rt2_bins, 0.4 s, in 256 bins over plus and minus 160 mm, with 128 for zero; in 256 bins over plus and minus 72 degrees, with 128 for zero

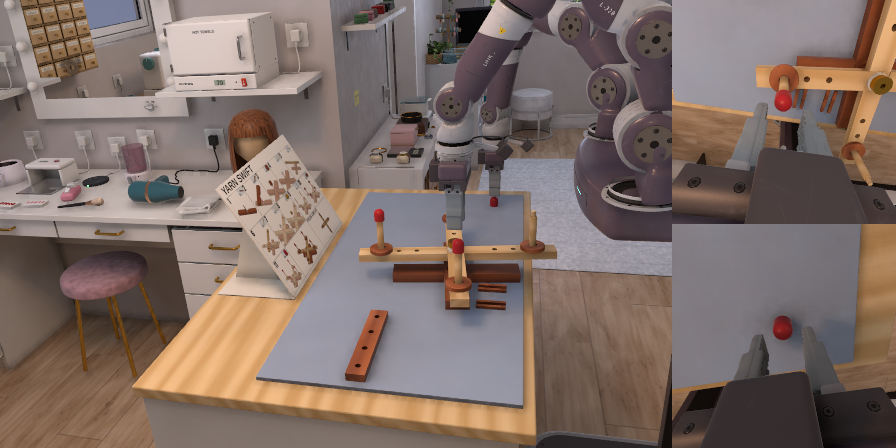R 327 -423 59, -1 -1 -100, 0 -100 1, 37. L 377 175 225, 0 0 -100, -2 -100 0, 34. Base. Camera 269 1273 703, 28 -88 -40, -96 -27 -8

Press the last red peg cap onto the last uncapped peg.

0 130 129 105 128 128 128 155 128 128 128 128 128 128 163 128 128 128
